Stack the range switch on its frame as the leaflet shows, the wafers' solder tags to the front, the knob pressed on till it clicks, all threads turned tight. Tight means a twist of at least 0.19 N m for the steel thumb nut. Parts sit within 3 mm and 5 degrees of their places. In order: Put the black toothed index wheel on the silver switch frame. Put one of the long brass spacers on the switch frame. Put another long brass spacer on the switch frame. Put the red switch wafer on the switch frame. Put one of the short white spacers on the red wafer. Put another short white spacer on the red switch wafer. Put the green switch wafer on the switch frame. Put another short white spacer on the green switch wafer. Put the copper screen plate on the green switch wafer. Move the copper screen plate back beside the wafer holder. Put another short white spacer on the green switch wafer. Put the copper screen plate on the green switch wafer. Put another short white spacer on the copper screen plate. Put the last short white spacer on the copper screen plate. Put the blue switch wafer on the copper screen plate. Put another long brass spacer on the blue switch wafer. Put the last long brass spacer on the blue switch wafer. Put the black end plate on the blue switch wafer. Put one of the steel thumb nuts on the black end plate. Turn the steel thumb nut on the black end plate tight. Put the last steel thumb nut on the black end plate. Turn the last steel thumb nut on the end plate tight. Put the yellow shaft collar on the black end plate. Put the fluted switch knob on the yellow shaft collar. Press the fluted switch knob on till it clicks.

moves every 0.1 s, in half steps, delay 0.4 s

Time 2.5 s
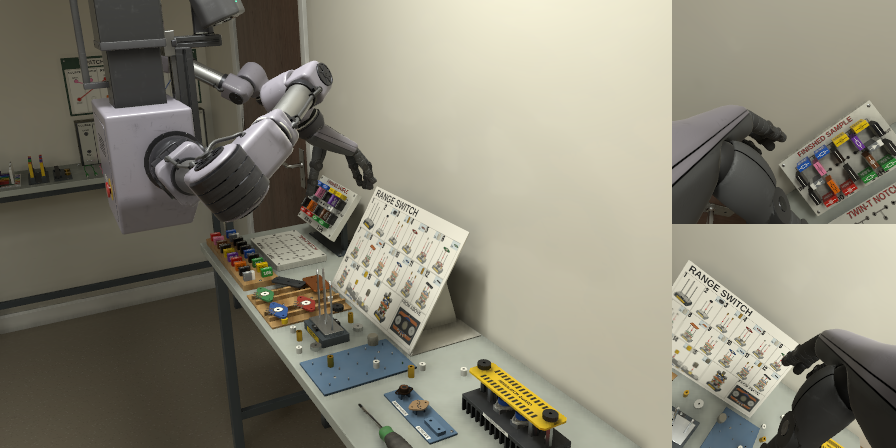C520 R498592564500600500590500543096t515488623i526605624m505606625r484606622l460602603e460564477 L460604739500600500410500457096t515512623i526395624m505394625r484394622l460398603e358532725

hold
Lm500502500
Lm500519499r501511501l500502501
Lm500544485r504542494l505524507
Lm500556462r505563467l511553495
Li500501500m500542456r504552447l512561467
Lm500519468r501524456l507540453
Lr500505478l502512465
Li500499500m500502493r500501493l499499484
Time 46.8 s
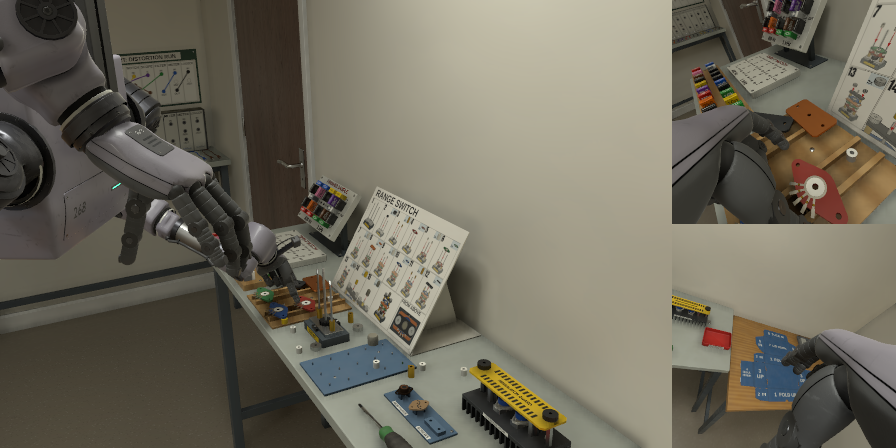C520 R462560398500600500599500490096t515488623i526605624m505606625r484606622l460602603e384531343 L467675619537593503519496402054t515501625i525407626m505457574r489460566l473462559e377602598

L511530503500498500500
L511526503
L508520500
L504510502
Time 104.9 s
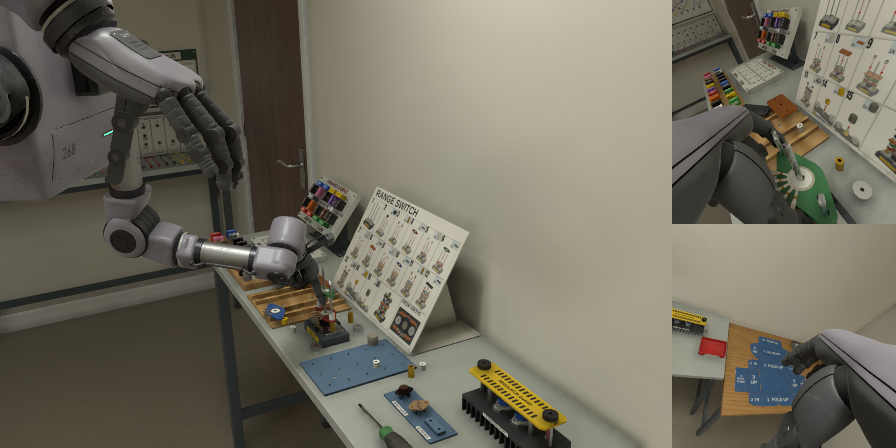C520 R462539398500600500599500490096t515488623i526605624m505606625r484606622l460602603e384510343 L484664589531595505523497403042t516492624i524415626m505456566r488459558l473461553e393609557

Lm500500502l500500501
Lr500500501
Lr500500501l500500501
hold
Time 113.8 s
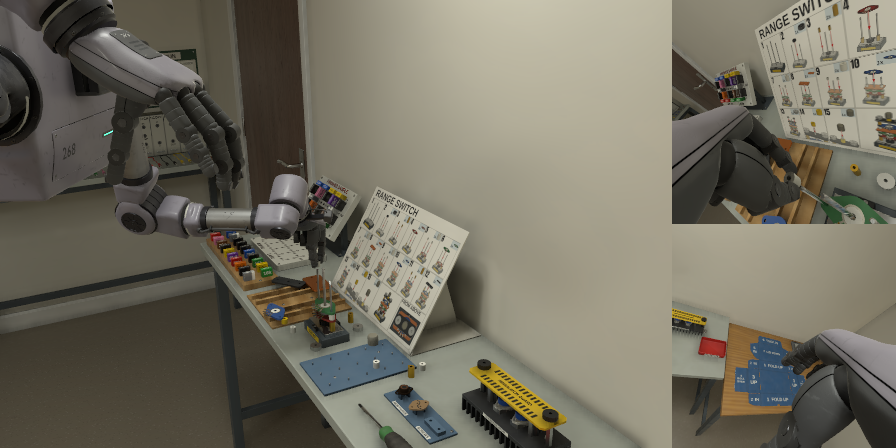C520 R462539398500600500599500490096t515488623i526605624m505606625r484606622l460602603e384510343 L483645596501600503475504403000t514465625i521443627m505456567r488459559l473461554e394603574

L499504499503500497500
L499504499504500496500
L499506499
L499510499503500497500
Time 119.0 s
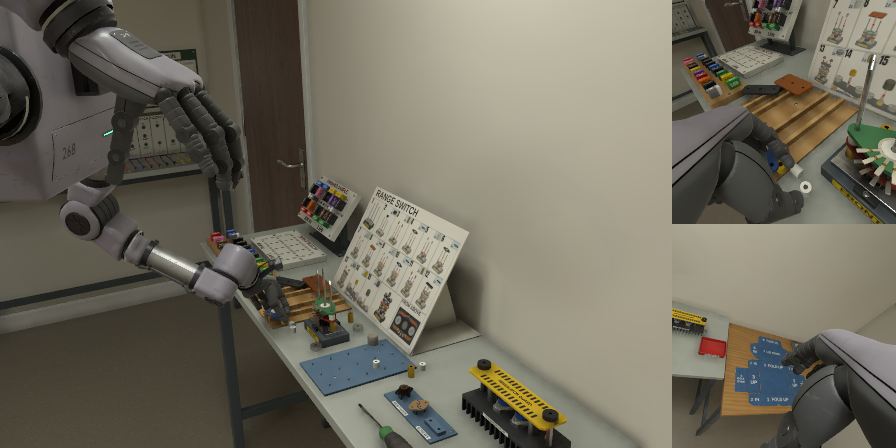C520 R462539398500600500599500490096t515488623i526605624m505606625r484606622l460602603e384510343 L462678592542591498508494401013t515474624i522434625m505457574r489460566l473462559e370601562

L506510500
L511522500
L516528502
L513528502
L510526502
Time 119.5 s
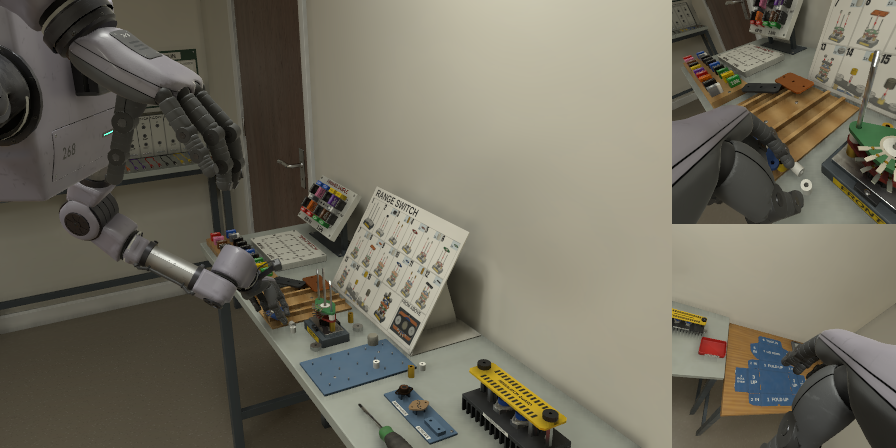C520 R462539398500600500599500490096t515488623i526605624m505606625r484606622l460602603e384510343 L462679592542591498508494401013t515474624i522434625m505457574r489460566l473462559e370601562

L508522500
Lt500497500i500498502
L501506501t500495500i500502501
Li500503500
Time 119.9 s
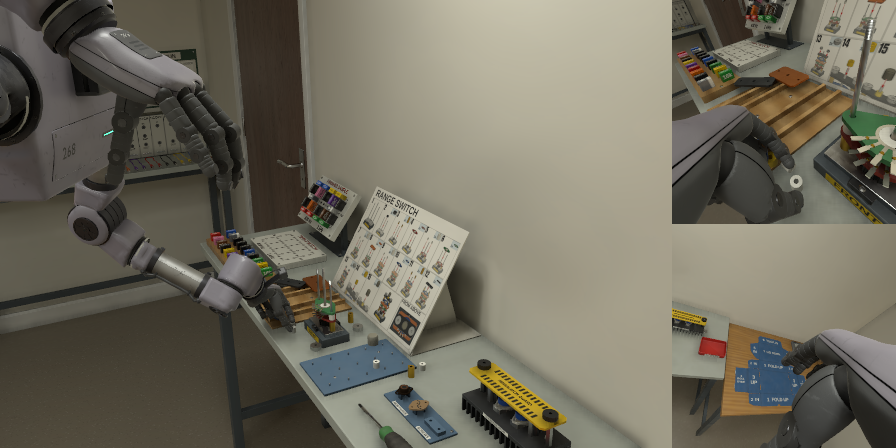C520 R462539399500600500599500490096t515488623i526605624m505606625r484606622l460602603e384510343 L465684592542591498508494400012t515474624i522437624m505457574r489460566l473462559e374603561

Lt500496500i500504500
Lt500496500i500504500
Lt500496500
Lt500496500i500505500
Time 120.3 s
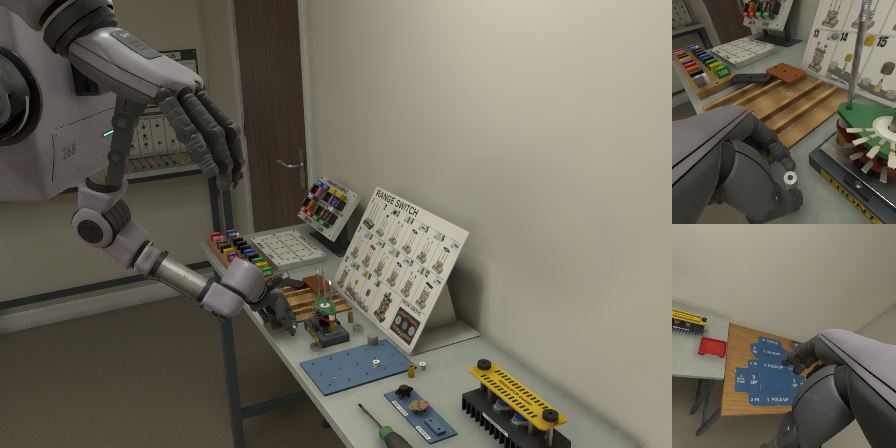C520 R462539398500600500599500490096t515488623i526605624m505606625r484606622l460602603e384510343 L466686592542591498508494401009t515471624i522438625m505457574r489460566l473462559e377604560

Lt500497499i500503499
Lt500495498i500506498m500500497r500500498l500500498
Lr500500497
Lt500494499m500500497l500500497
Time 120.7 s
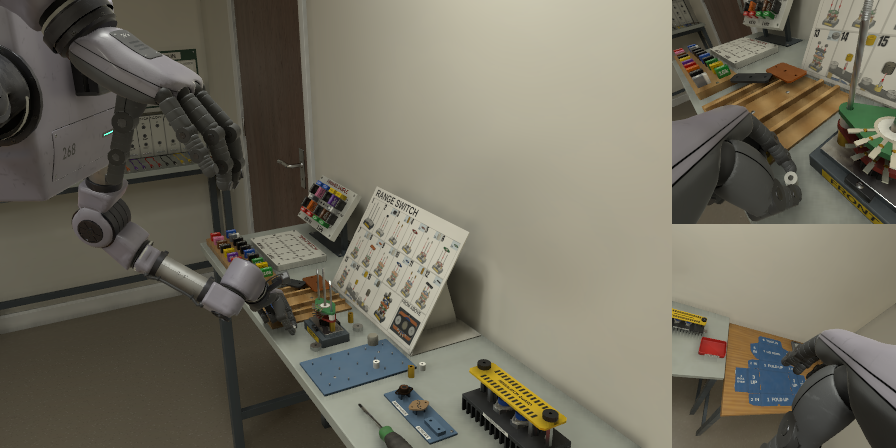C520 R462539398500600500599500490096t515488623i526605624m505606625r484606622l460602603e384510343 L466687592542591498508494401003t515467625i521442626m505457574r489460566l473462559e377604560

Lm500500497r500500497
Lm500500497l500500498
Lr500499498l500499498
hold
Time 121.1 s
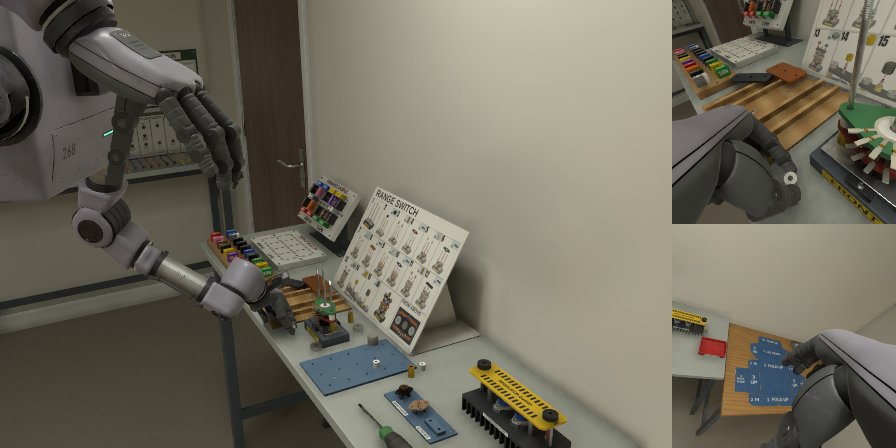C520 R462539398500600500599500490096t515488623i526605624m505606625r484606622l460602603e384510343 L466687592542591498508494401002t515467624i521443626m505456572r489460564l473462558e377604560

L500494500
L500482500
L504466496500496500500
L510452488501486501500
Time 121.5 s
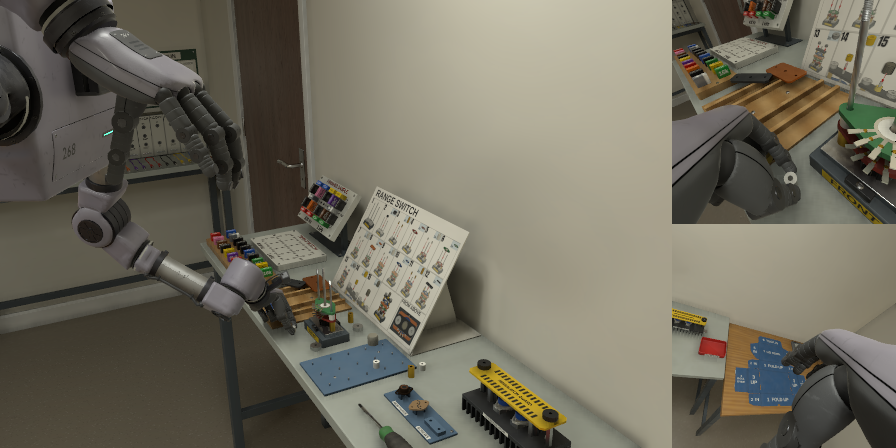C520 R462539398500600500599500490096t515488623i526605624m505606625r484606622l460602603e384510343 L466686592542591498508494401002t515467625i521443626m505456568r489459561l473462555e377604560

L520436478503478500500
L532418470503468500500
L535408467501462501500
L541404462500460500500t502495499
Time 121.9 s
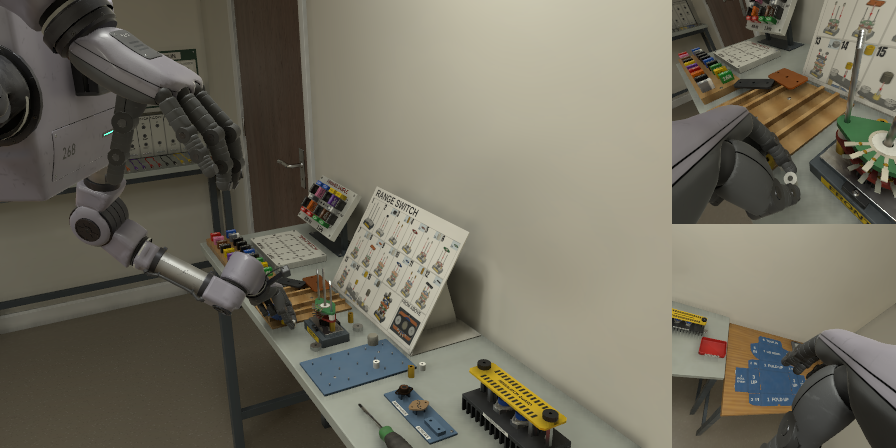C520 R462539399500600500599500490096t515488623i526605624m505606625r484606622l460602603e384510343 L466681592541591499511494401002t514467625i521443626m505456568r488459561l473461555e375603560

L539412463500462500500
L544416465500460500500t502494498i499506498r500500499
L548430469500462500500t502493498m500500499
L553452478499464499500l500500499
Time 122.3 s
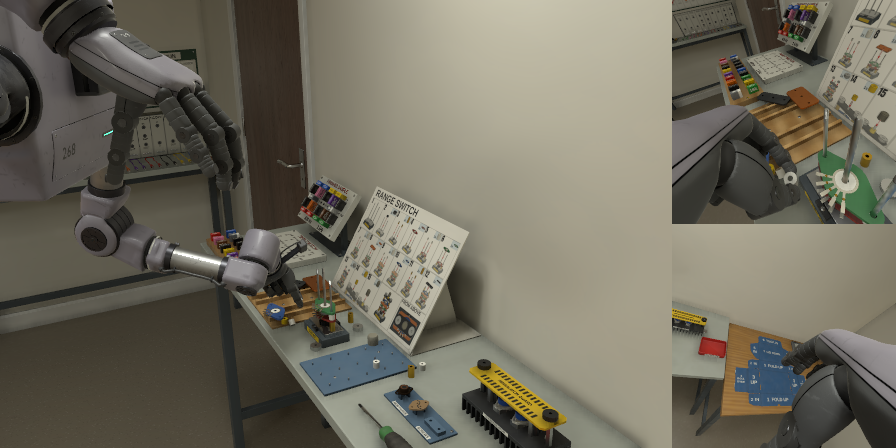C520 R462539398500600500599500490096t515488623i526605624m505606625r484606622l460602603e384510343 L473663586540591510534495406002t514467625i521443626m505456568r488459561l473461555e380606554

L554476487499468499500i499507498m500500498r500500499
L550494497500476500500t501494498i499506498
L534504501500484500500t501495499m500499500
Lm500500501r500500501
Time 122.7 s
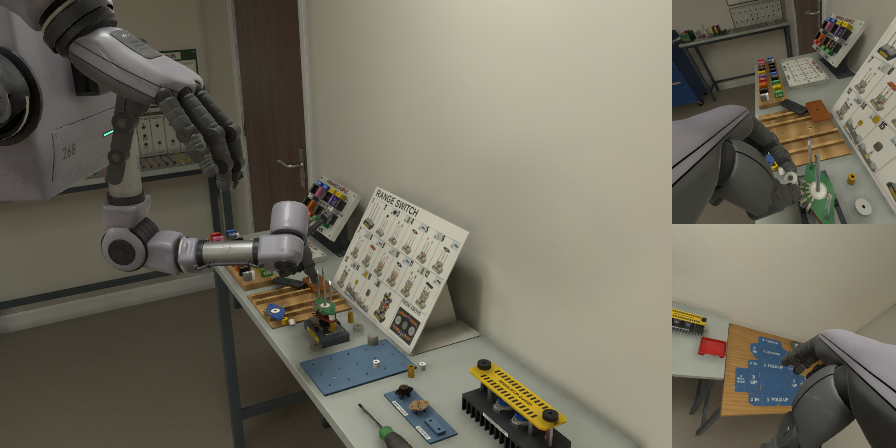C520 R462539398500600500599500490096t515488623i526605624m505606625r484606622l460602603e384510343 L482647579536591520559495419002t515466624i521443626m505456568r488459560l473461555e396611544

Li500505499l500500501
L500500500
hold
hold
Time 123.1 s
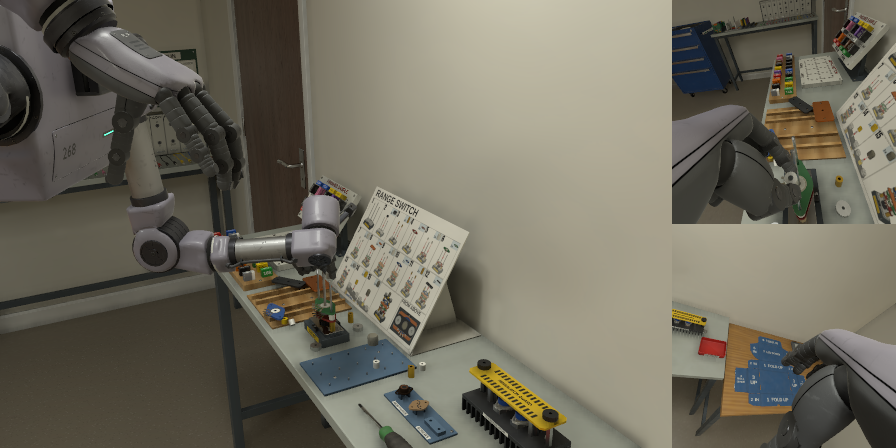C520 R462539398500600500599500490096t515488623i526605624m505606625r484606622l460602603e384510343 L490646579533591526571494429002t515467625i521443626m505456567r488459559l473461554e412611541

L499502501497500500500
L499504501496500498500
L500506503
L500510503499500499500
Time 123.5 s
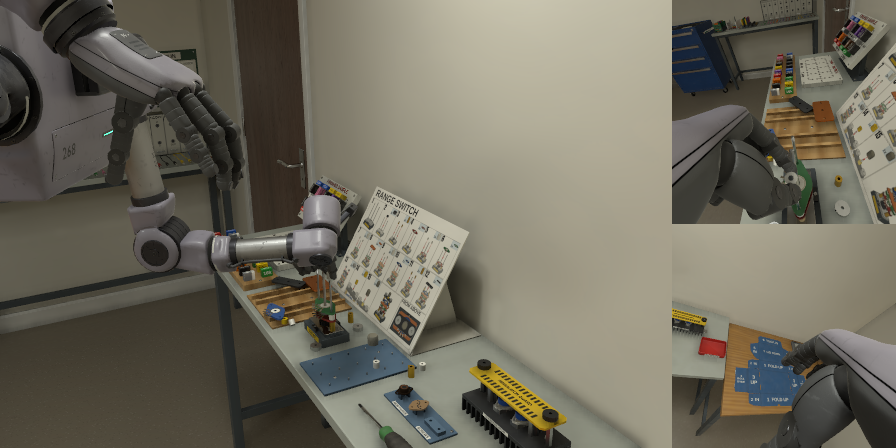C520 R462539398500600500599500490096t515488623i526605624m505606625r484606622l460602603e384510343 L490646579533591526571494429002t515467625i521443626m505456567r488459560l473461555e413611541

L500518500
L500530500
L500548500
L500560500
